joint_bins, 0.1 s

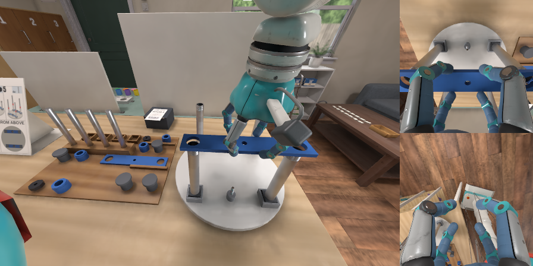R joints 57 107 -41 130 -67 91 72, 299 -401 1191, 0 0 -100, -87 49 0, 46, tips 0 -30 123, 30 0 123, 0 30 123, -30 0 123. L joints 94 33 -96 115 -99 72 -96, 364 76 1014, 14 7 -99, -95 31 -11, 57, tips 0 36 122, 36 0 122, 0 -35 123, -35 0 123. Torso joints 566. Base. Head 32 36. Camera 150 46 1176, 69 43 -59, 53 -85 0

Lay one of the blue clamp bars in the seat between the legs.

128 128 128 128 128 128 128 94 128 128 128 128 128 128 128 128 128 128 128 128 127 128 127 127 127 128 128 86 128 128 128 128 128 128 128 128 128 128 128 128 128 128 128 128 128 128
